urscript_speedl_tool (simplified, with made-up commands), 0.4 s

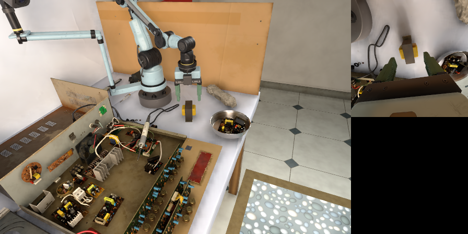R 20 464 779, 0 100 0, 100 0 -7, 72. Camera 557, -4 58 81, 100 7 0

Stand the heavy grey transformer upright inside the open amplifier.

speedl(in_tool([0.000, -0.003, 0.048, 0.00, 0.00, 0.00]), a=5)
rq_move(59)
